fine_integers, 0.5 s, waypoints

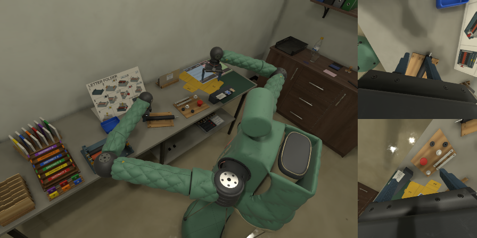R 489 -550 1108, -1 0 -100, 83 56 0, 110. L 759 -85 936, 18 -8 -98, 72 -67 18, 41. Base. Camera 107 756 2052, 29 -63 -72, -86 -50 9
48898,-55046,110768,-14779,-27663,18,11000,75938,-8528,93568,27414,11975,1988,4112,0,0,0

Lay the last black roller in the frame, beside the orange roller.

48916,-55050,110826,-14777,-27666,-3,11000,74758,-19806,90601,29388,10870,198,4112,4,-3,-4
